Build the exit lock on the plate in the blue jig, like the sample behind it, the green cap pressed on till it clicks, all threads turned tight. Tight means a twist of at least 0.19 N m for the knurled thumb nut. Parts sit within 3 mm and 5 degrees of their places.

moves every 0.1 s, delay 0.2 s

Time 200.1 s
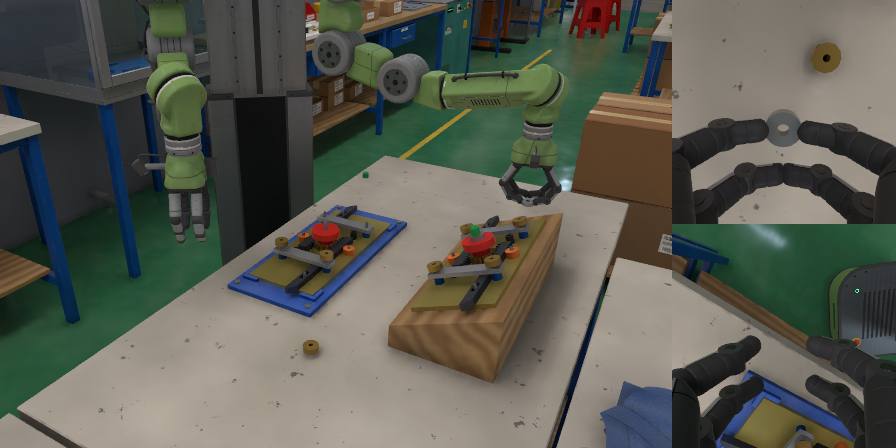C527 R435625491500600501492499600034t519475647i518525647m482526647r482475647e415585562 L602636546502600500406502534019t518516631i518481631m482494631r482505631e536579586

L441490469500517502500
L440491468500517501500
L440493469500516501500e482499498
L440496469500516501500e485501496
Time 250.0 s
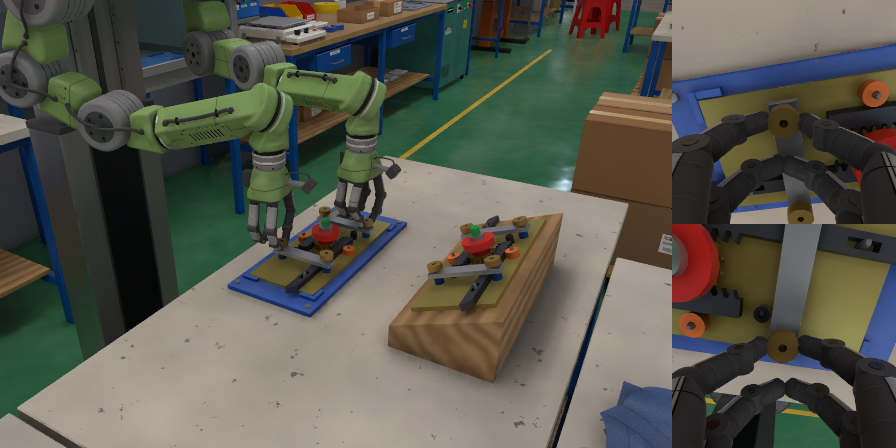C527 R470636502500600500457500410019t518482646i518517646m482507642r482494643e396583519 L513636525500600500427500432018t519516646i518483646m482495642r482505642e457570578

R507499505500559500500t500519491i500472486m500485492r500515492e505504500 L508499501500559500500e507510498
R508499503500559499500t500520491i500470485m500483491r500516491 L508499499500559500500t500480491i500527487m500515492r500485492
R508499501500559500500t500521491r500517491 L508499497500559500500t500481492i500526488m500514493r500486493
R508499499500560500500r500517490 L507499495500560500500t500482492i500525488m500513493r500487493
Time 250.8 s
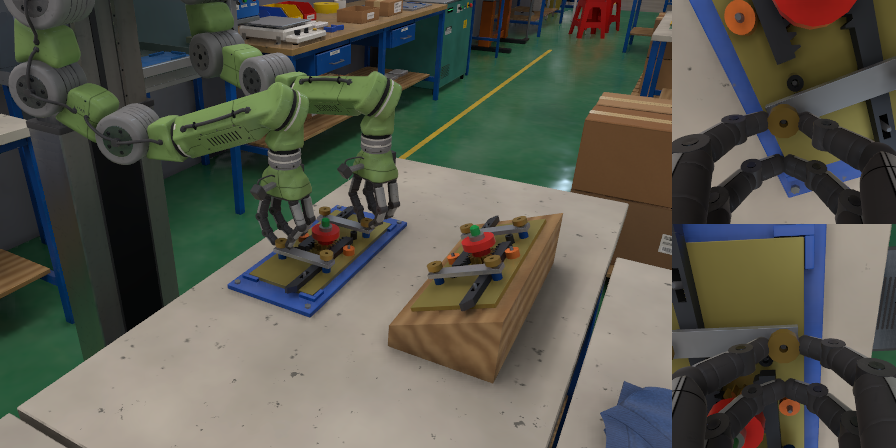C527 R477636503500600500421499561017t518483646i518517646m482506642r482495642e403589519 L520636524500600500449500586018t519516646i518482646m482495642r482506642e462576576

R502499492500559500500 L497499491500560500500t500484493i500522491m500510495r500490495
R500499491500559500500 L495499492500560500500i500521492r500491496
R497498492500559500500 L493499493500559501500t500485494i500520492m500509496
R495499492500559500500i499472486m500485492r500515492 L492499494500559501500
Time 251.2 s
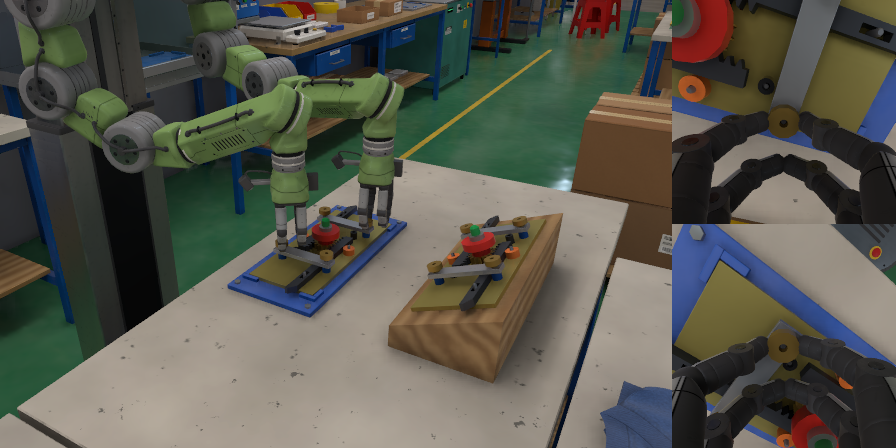C527 R479636500500600500498500600018t519483646i518517646m482506642r482495642e406593517 L520636520501600500535499594018t519516647i518482646m482495643r482506643e464577573

R494499493500559500500 L490499496500559500500m500508496r500492496
R492498495500559500500 L489499498500559500500i500519492
R491499496500559500500e496502499 L489499500500559500500t499486494e496512500
R491499498500559500500e495499500 L489499502500559500500m500507497r500493497
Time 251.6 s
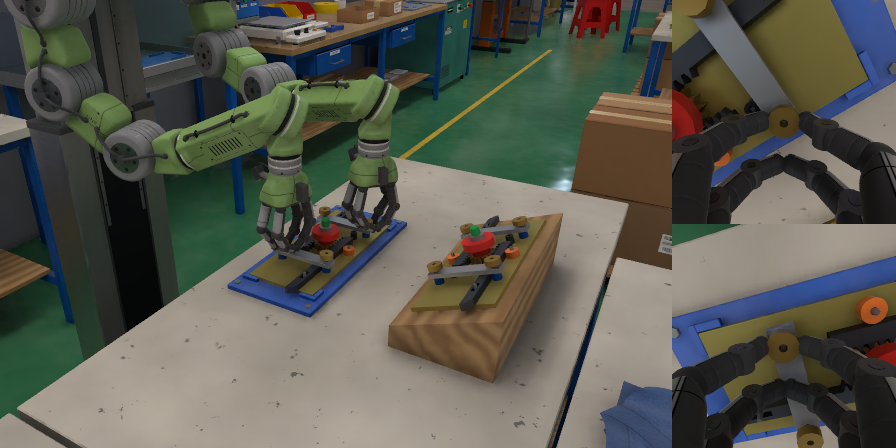C527 R477636496500600500576500565018t519483646i518517646m482506642r482495642e406596516 L518636517500600500595500532018t519517647i518482646m482494643r482506643e463580572

R490498500500559500500e494499501 L489499504500559500500e498506500
R490498502500559500500t500516493i499476489m500487493r500513493e494499501 L490499506500559500500t500488495i500515494m500506497r500494497
R491499504500559500500t500507498i500489497m500494498r500505498e494499502 L492499507500559500500t500495498i500506498m500503499r500497499
R492499506500558500500t500499500i500501500m500501500r500499500 L494499508501557500500t501500500i500499500m500499500r500501500
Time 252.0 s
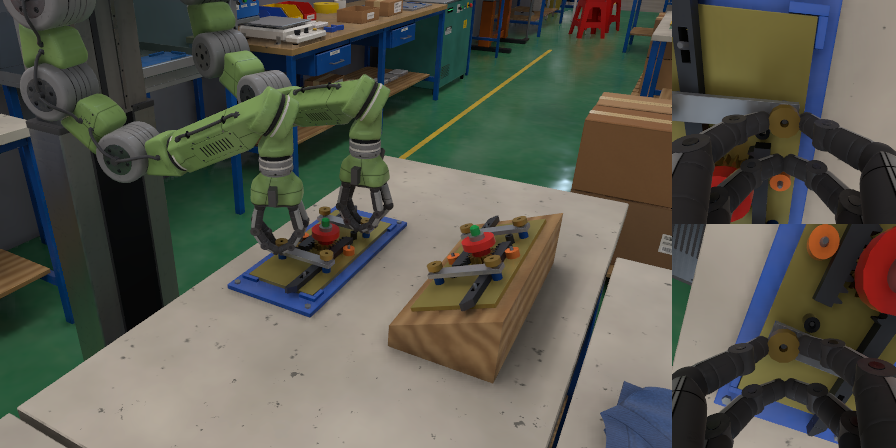C527 R473636495500600500598500481018t519483646i518517646m482506642r482495642e403597516 L514636518500600500584500446019t518517647i518483646m482494643r482506643e460584573

R494498505500539500500 L496499506501539500500t500501500i500499500
R497499502500515500500t500498500i500501500m500502500r500499500 L498500503500516500500t500501500i500498500m500498500r500502500
Rt500498500i500501500m500502500r500498500 Lt500502500i500498500m500498500r500502500
Rt500496499i500504499m500505500r500495500 Lt500504499i500496500m500495500r500505500
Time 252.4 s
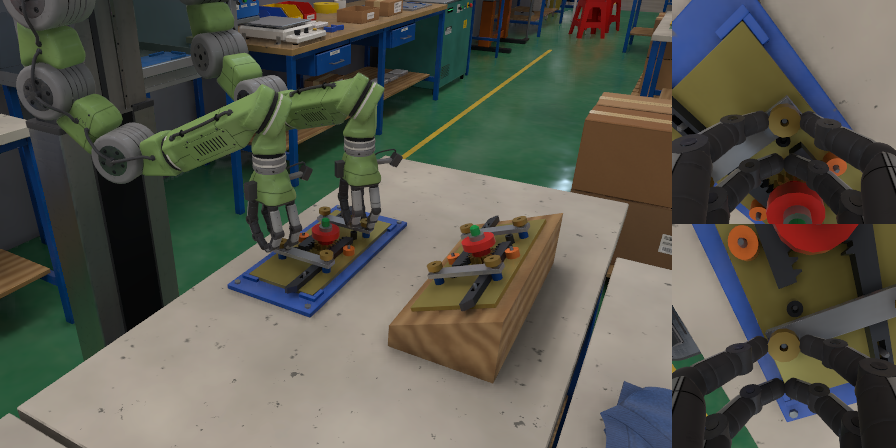C527 R471636497501600499565499424022t518481646i518519647m482507643r482493643e400598517 L512636520501600500531500405022t519519647i518481647m482493643r482508643e459588575

Rt500495500i500506499m500511502r500488502 Lt500506499i500495500m500488502r500511502
R499499501500500500500t500497500i500504500m500512503r500487503 Lt500504500i500497500m500487503r500512503
Rm500511503r500489503 L499498501500499500500m500489503r500510503
R502499499500482500500r500493502 L501498499500482500500r500507502
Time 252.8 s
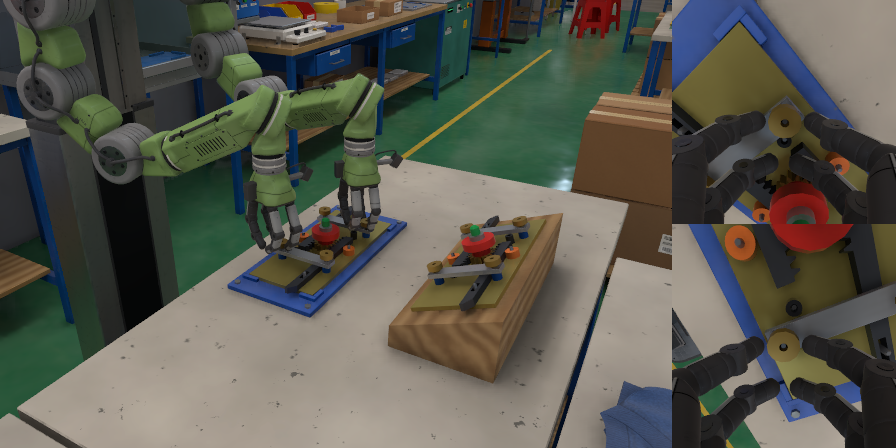C527 R471636497500600500564499423030t518477646i518523646m482514644r482486644e400598517 L511636520500600500531500405031t519524646i518477647m482486644r482515644e458588575

R505499496500458500500m500504501 L503498495500458500500t500499500m500496501
R507499496500445500500 L505498493500445500500m500498500e506492493
R508499497500442500500 L506499494500442500500e507494494
R508499500500441500500 L507499497500441500500
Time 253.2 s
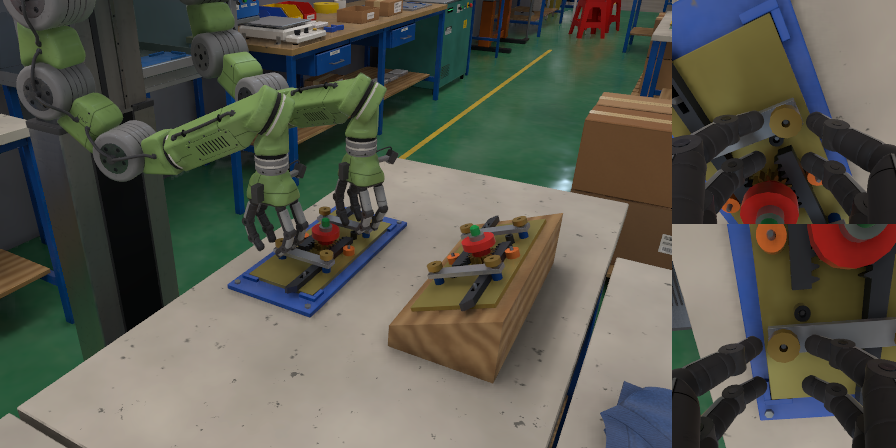C527 R472636496500600500589500455032t518476646i518524647m482523646r482477646e401597517 L513635519500600500566500425032t519524647i518476647m482477647r482523647e459586574

R508499502500441500500 L508499499500440500500
R507499504500441500500r500499500 L508499501500441499500
R506498506500441500500 L507499502500441499500
R505499507500441499500 L507499505499441499500
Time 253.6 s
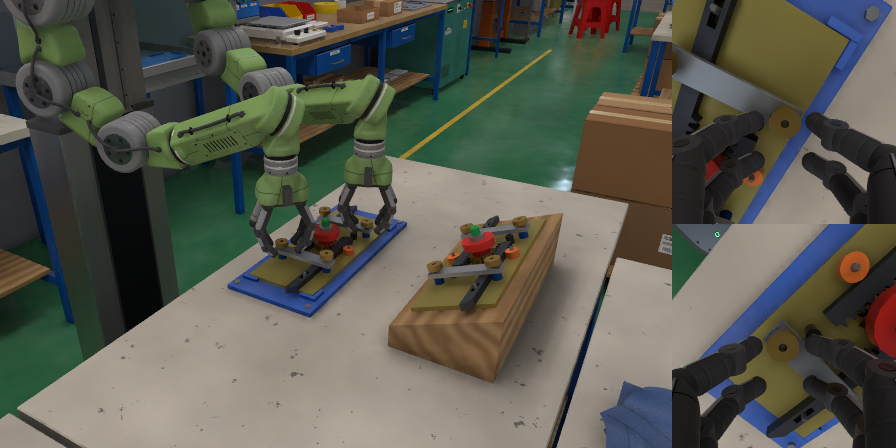C527 R476636496499600500591500541032t518476646i518524647m482523646r482477646e404592516 L516635517500600501600500504032t519524647i518476647m482476646r482523647e462583572

R504499508500441499500 L506499506499441500500
R502499509500441500500 L505499508500441500500
R500499510500441500500 L504499508500441500500
R498500509500441500500 L501499509500441500500
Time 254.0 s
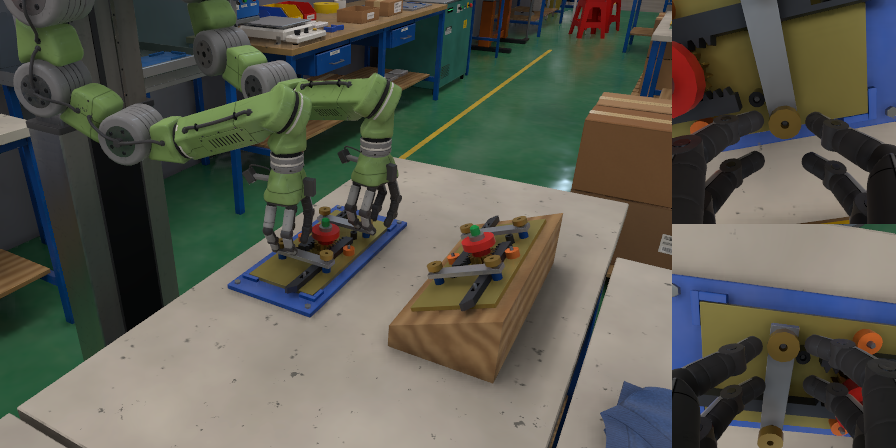C527 R479635499500600500526500597032t518476646i518524647m482523646r482476646e405589517 L519635519500600500559500580032t519524647i518476647m482476646r482523647e463579572

R496500509500441500500 L499499510500441500500
R494499508500441500500 L497499509500441500500
R493499507500441499500e497497501 L496500509500441500500e496499506
R492499505500441500500 L494499508500441500500
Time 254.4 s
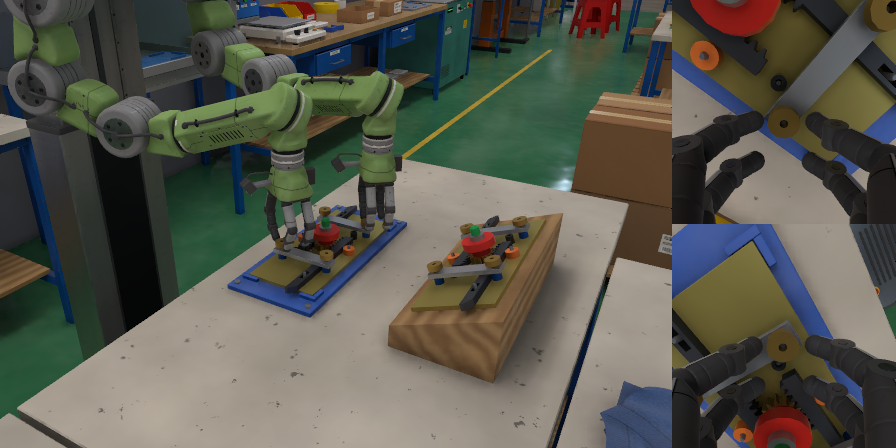C527 R478636503500600500441500581032t518476646i518524647m482523646r482476646e404586518 L520635523500600500475500597032t519524647i518476647m482476646r482523647e463576575

R490500503500441500500 L492499506500441500500
R490499501500441500500 L491499504500441500500
R490499499500441500500 L491500503500441500500
R491499497500441500500 L490499501500441500500
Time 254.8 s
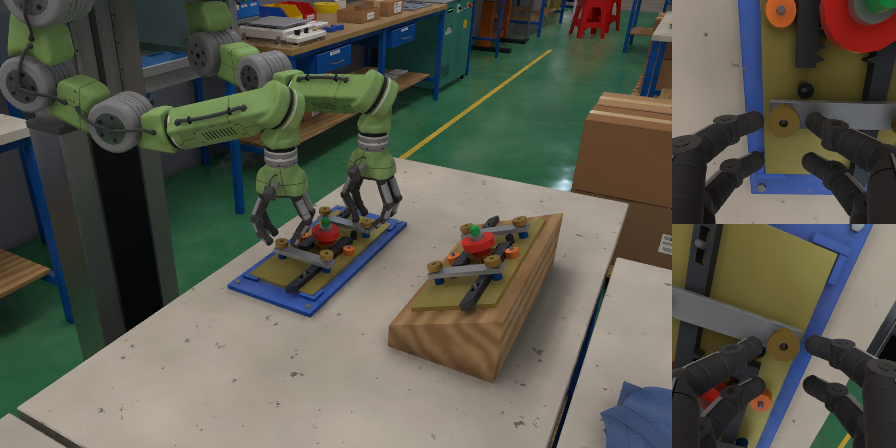C527 R474636504500600500400500504032t518476646i518524647m482523646r482476646e400584519 L518635526500600500409500541032t519524647i518476647m482476646r482523647e460575577

R491500496500442500500 L490499499500441500500
R493500495500441500500e496497500 L491500497500441500500e497494499
R495499493500441500500i500499500e498501499 L492500495500441500500t500498500i500501500m500501500r500499500e498495497
R496500492500441500500t500506500i500493500m500494500r500506500 L493500494500441500500t500494500i500507500m500506500r500495500
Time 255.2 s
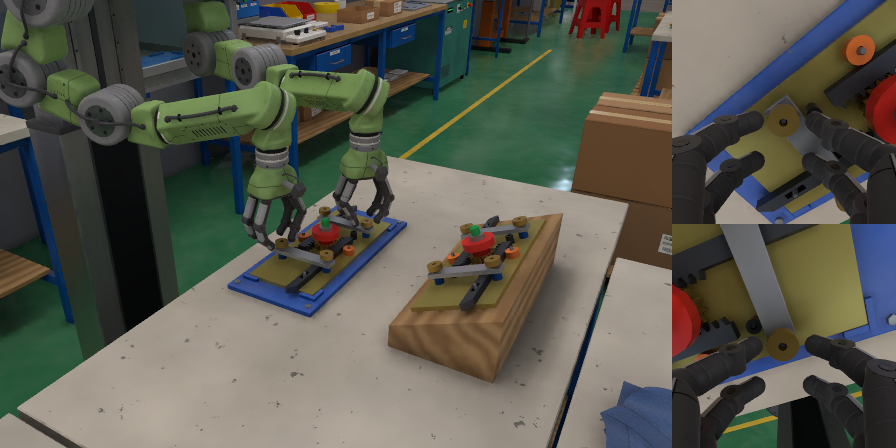C527 R471635503500600500433500425032t518476646i518524647m482523646r482476646e396580520 L514635526500600500411500455032t519524647i518476647m482476646r482523647e458572579

R498500491500442500500t500508500i500492500m500493500r500508500 L495499493500442500500i500510500m500510500
R499500494500458500500t500507498i500490497m500490497r500510497e502499498 L497500495500459500500t500494500i500505500m500505500r500495500e501496496
R499500498500482500500t500499500i500498500m500499500r500501500e502504499 L499499498500482500500t500497500i500501500m500505500r500495500e501501498
Rt500499500i500500499m500497501r500503501 Lt500499499i500500499m500503500r500495500
